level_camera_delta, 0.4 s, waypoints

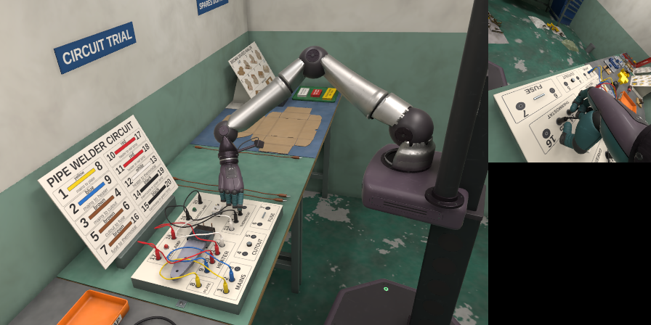R -66 737 1002, 0 100 0, 10 0 -99, 12, tips 18 28 107, 17 66 108, 6 44 77, -10 40 66, -22 39 60. Base. Camera 1591, -3 50 87, 100 7 0

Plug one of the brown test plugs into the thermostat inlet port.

R500448498500500500499t500500500m500500499r500500499l500500500 B500501500
